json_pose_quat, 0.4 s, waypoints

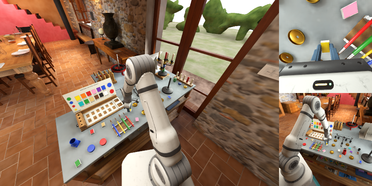R 539 155 43, 1 0 -100, -94 34 -1, 25. Base. Camera 6 138 745, 72 -11 -68, -15 -99 0
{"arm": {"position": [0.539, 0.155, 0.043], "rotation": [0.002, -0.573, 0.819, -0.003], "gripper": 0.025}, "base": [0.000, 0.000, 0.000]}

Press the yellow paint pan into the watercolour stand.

{"arm": {"position": [0.539, 0.233, 0.091], "rotation": [0.001, -0.503, 0.864, -0.004], "gripper": 0.000}}
